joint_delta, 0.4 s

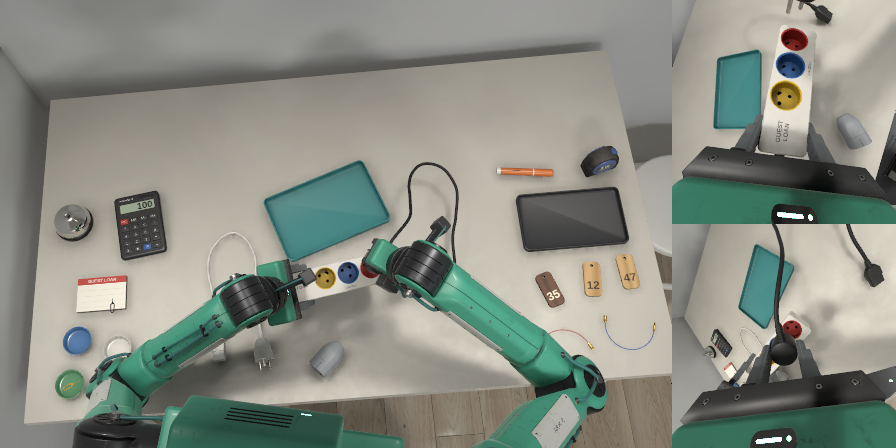R joints 41 30 -40 129 -126 100 87, 492 -83 229, 31 38 -87, -27 -85 -46, 36. L joints 22 22 -41 134 25 -100 163, 459 59 152, 45 -32 -84, -88 -33 -34, 58. Torso joints 687. Camera 3 -156 1613, 37 11 -92, 14 -99 -6

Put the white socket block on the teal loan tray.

R488495484485475479489465 L516460479523412429484490 T501
